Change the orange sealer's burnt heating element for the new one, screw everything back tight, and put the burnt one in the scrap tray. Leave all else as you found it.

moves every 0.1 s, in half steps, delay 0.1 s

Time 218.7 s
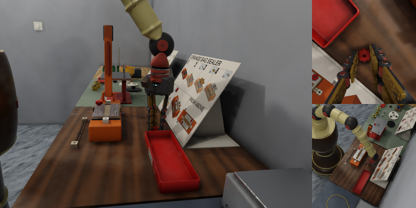C516 R506565429500600500415500552023e435417425

R497454501
R496460500
R500474500
hold
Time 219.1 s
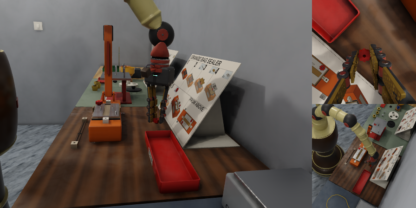C516 R506557429500600500415500552023e433412425

hold
hold
R496480500
R496460500
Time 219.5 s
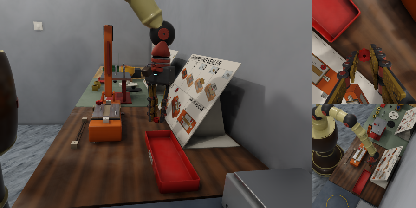C516 R506557429500600500415500552023e432412425

R491434501
R478424500
R447440498
R415466496
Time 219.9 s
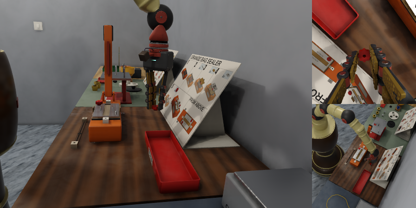C516 R503544429501600500415501552023e428403425

R398486496
R398492496
R409498496
R424500497
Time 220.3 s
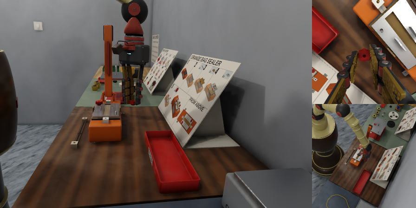C516 R480542428501600500415501552023e415390424

R445506497
R466510499
R483506500
hold
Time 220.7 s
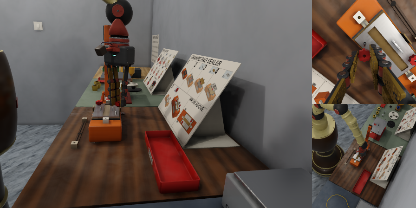C516 R472544427500600500415500552023e412389424

hold
hold
R494498498
R494500493
R493500491
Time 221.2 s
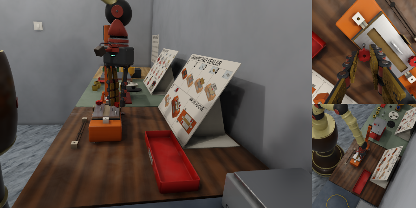C516 R471544426500600500415500552023e412389423

R492500493
R492500493
R492500493
R493502495
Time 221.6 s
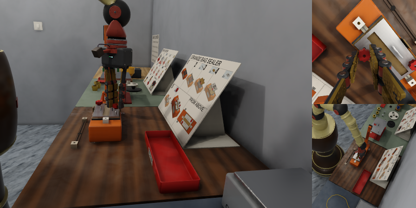C516 R470545424500600500415500552023e412389422

R496506499
R498506499
R497506501
R497506501
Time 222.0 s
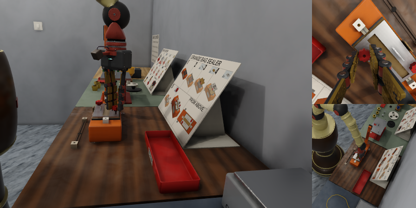C516 R470547424500600500415500552023e413390422

R497506501
R497506501
R497504501
hold
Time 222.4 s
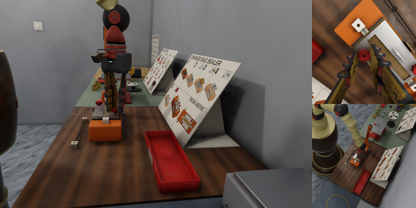C516 R470549424500600500415500552023e414391422

hold
R496498499498544499500
R496498500498586499500
R496498500498602499500
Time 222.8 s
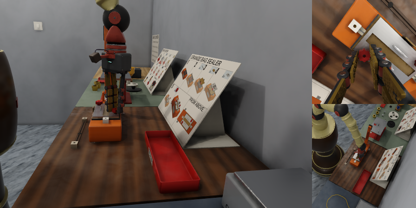C516 R470549424500600500435500576023e414391422

R496498500500604500500
R496498500500604500500
R495498502498604499500
R495498502498604499500
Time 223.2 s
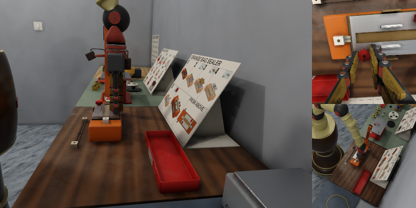C516 R470549424500600500507500600023e414391422

R495498502500602500500
R497498503500602500500
R497498503500604500500
R497498503500604500500
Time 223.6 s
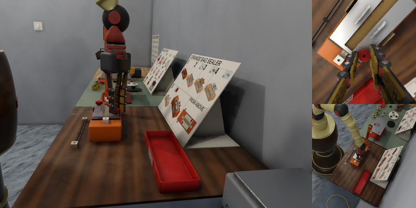C516 R470549424500600500568500573023e414391422

R497498503500604500500
R497498503501604498500
R497498503500602500500
R499498504500602500500
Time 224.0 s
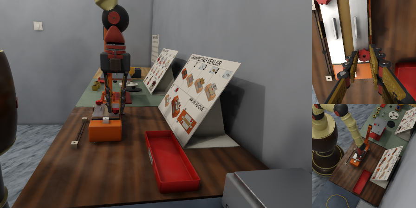C516 R470549424500600500600500495023e414391422

R499498504500604500500
R499498502500604500500
R499498502501604498500
R499498502501604498500
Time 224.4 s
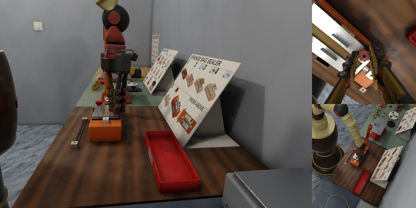C516 R470549424500600500567500426023e413391422

R499498502500596500500
R499498502498560499500
hold
hold
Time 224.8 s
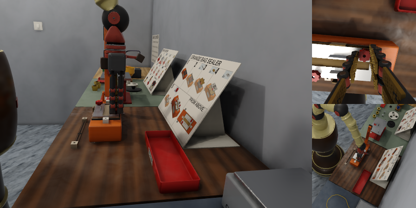C516 R470549424500600500527500404023e414391423

R500498500500500500500
hold
R497496501
hold
hold
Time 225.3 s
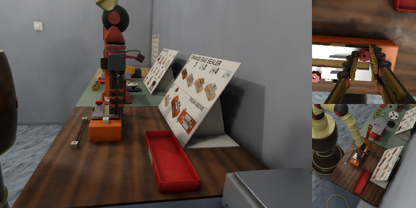C516 R470549424500600500527500404023e413391423

hold
R497496501500500500514
R497496501500500500508
hold
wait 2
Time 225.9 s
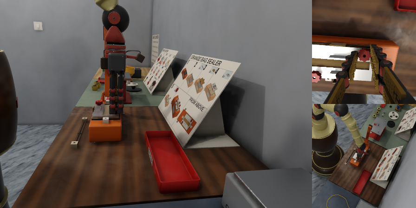C516 R470549424500600500527500404033e413391423

hold
hold
hold
R498498499500496500500
R498498499500464500500
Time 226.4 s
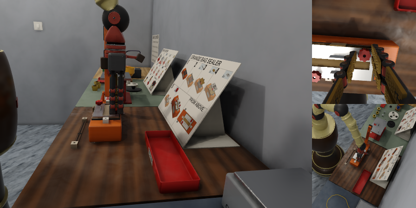C516 R470549424500600500527500404031e414391423

R500498500501424498500
R499496502501402498500
R497496501500398500500
R497496501500396500500
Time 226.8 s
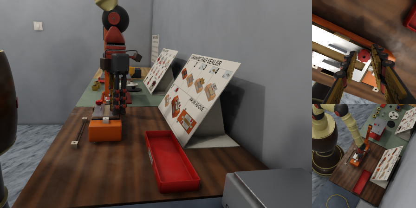C516 R470549424500600500575500433031e414391423

R498496499500396500500
R498496499500396500500
R497496501500396500500
R497498501500396500500
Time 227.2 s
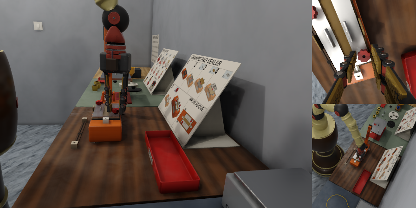C516 R470549424500600500600500505031e414391422

R497498501500398500500
R498496499500398500500
R498496499500396500500
R497496501500396500500
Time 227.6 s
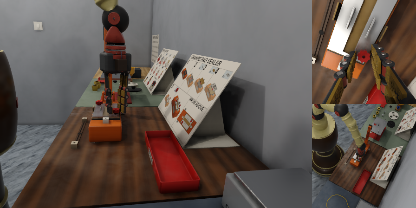C516 R470549424500600500568500574031e414391422

R497496501500396500500
R497496501500396500500
R497496501500396500500
R497498501500398500500
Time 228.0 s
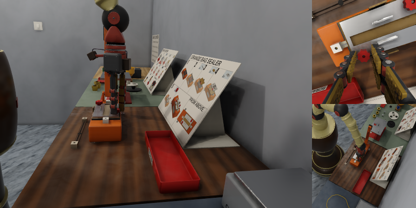C516 R470549424500600500496500600031e414391422

R498498499500398500500
R498496499500396500500
R497496501500396500500
R497496501500396500500
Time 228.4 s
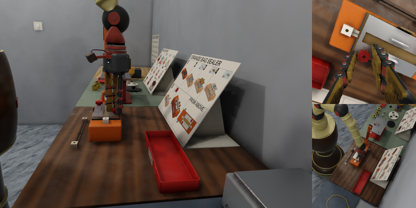C516 R470549424500600500427500568031e414391422

R497496501500396500500
R498496499500396500500
R497496501500398500500
R497496501501398498500
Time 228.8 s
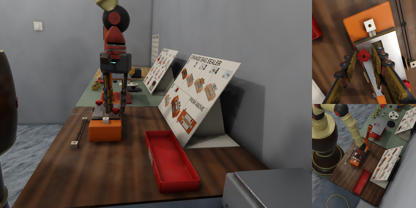C516 R470549424500600500400500507031e414391422

R497496501501396498500
R498498499500396500500
R497498501500400500500
R497496501500432500500
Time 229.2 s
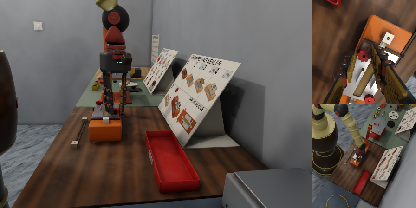C516 R470549424500600500431500428031e414391422

R497496501500472500500
hold
R497496501500500500487
hold
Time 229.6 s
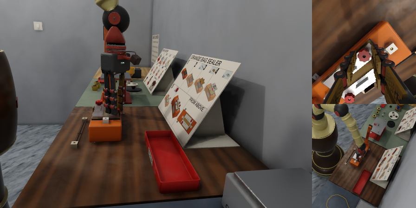C516 R470549424500600500448500415031e414391422

R498496499
hold
hold
hold
hold
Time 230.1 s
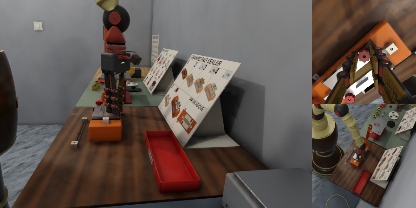C516 R470549424500600500448500415024e414391422

R496496500500500500494
R496496500500504500500
R496496500500536500500
R496496500498576499500
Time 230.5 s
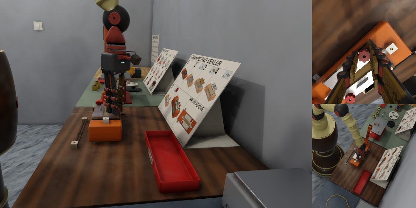C516 R470549424500600500439500421023e414391422

R496496500498598499500
R496496500500604500500
R496496500500604500500
R496496500500604500500
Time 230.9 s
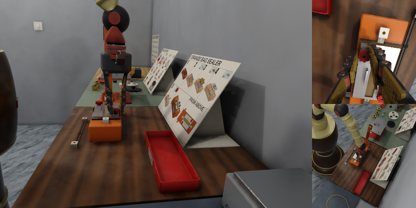C516 R470549424500600500401500484023e414391422

R497496501500604500500
R497496501500606500500
R497496501500604500500
R497496501500604500500
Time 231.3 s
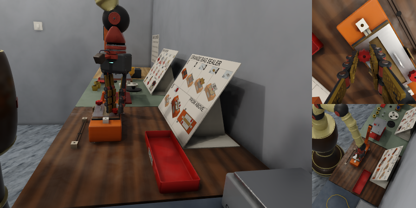C516 R470549424500600500419500558023e414391422

R497496501500604500500
R497496501498604499500
R497496501498604499500
R497496501501604498500
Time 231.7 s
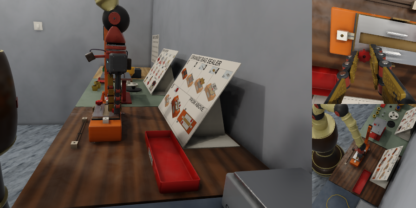C516 R470549424500600500483500599023e414391422

R497496501501604498500
R497496501500604500500
R497496501500604500500
R497496501500602500500
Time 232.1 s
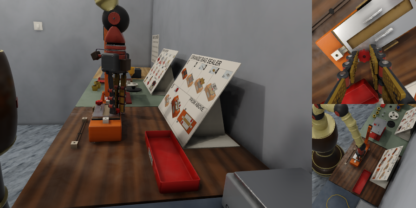C516 R470549424500600500558500582023e414391422

R497496501500602500500
R497496501498604499500
R497496501498604499500
R497496501500604500500
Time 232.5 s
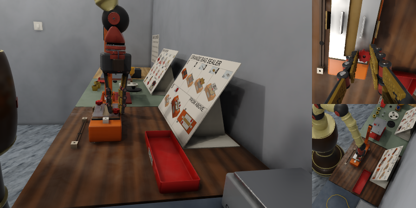C516 R470549424500600500596500528023e414391422

R497496501500604500500
R497496501500604500500
R497496501500604500500
R497496501498604499500
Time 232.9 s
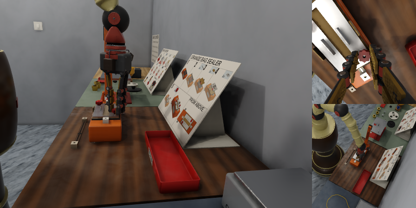C516 R470549424500600500583500443023e414391422

R498496499498604499500
R498496499500600500500
R498496499500568500500
R497496501498528499500
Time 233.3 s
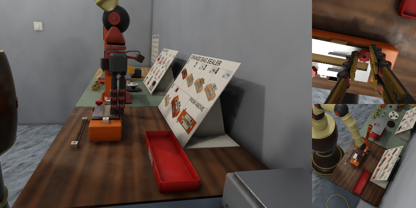C516 R470549424500600500532500405023e414392422

hold
hold
R498496499500500500514
R498496499500500500508
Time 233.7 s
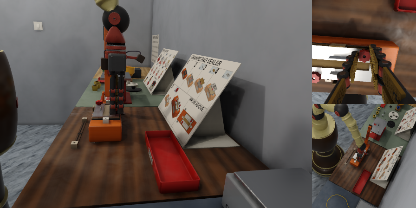C516 R470549424500600500527500404023e414392422

hold
hold
hold
hold
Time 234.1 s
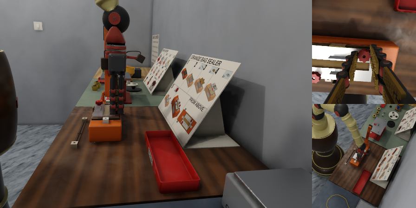C516 R470549424500600500527500404029e414392422

R497498501500496500500
R497498501500464500500
R497496501500424500500
R497496501501402498500
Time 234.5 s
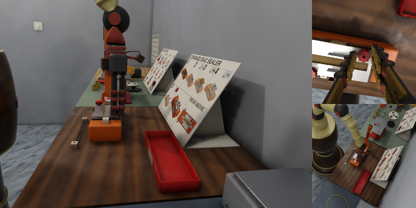C516 R470549424500600500544500410032e414392422

R497496501501396498500
R496496500500396500500
R497496501499398502500
R497498501500398500500
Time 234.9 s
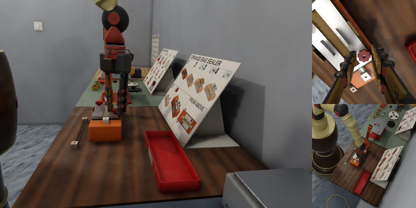C516 R470549424500600500594500467032e414391422

R498498499500396500500
R498496499500396500500
R497496501500396500500
R497496501500396500500
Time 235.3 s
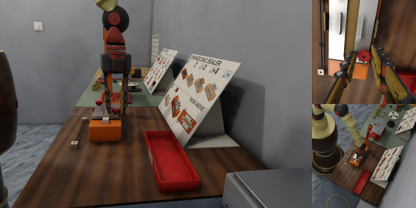C516 R470549424500600500586500551032e414391423

R497496501500396500500
R498496499500398500500
R498496499500398500500
R497496501500396500500
